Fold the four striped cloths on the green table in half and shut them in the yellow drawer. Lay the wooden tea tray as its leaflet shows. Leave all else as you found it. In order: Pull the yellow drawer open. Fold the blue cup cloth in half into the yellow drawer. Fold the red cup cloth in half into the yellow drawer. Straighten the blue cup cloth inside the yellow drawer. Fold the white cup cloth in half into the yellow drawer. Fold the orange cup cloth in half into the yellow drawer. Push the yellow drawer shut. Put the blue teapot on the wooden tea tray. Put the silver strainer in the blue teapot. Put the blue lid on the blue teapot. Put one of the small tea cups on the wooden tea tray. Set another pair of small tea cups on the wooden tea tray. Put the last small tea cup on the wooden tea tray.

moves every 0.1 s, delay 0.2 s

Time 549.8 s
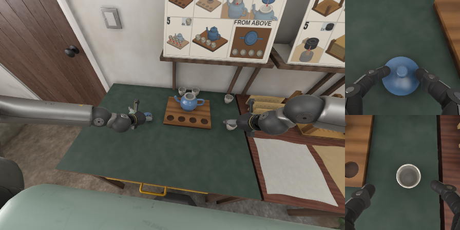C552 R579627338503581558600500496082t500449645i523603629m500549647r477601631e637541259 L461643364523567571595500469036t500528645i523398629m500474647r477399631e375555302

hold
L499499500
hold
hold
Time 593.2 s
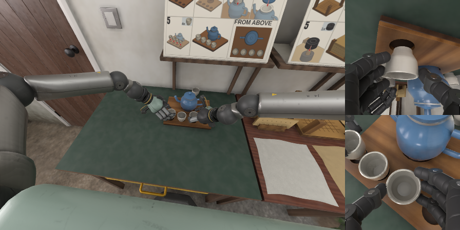C552 R530634355465575557585500552046t500469645i523525646m500533647r477526646e618544288 L496635362565575508488499599047t500532645i523474646m500467647r477474646e390555315

hold
Lt500491498i500502500
L500500498m500509499
L500502498t500493499m500508499
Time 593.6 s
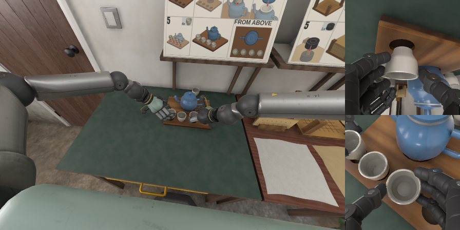C552 R530634355465575557585500552046t500469645i523525646m500533647r477526646e618544288 L496635362565575508488499599046t500531645i523475646m500468647r477475646e390555315

L499502498i500501500r500499500
L499502499t500495499
L500502499i500500499m500508498
L500502498t500496499r500499500
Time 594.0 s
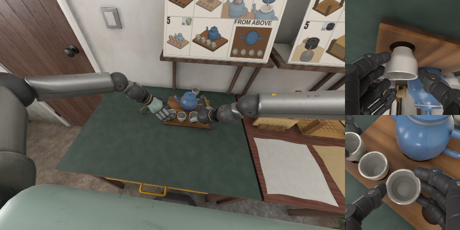C552 R530634355465575557585500552046t500469645i523525646m500533647r477526646e618544288 L496636362565575508488499599046t500531645i523475646m500467647r477475646e390556315

L500502499m500507498r500499500
L500502499t500495499i500501500m500509498e503497502
L500502499t500492498i500502500m500510498r500501500e503497502
L500502499t500491498e503501503
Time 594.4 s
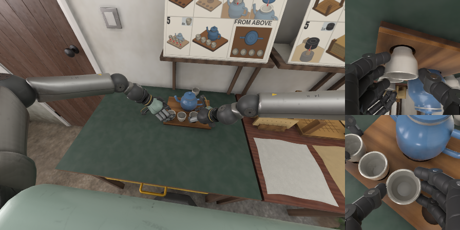C552 R530634355465575557585500552046t500469645i523525646m500533647r477526646e618544288 L496637362565575508488499599046t500532645i523474646m500467647r477474646e390556315

Li500502500r500502500
L500501499
R500499499 L500499499
hold
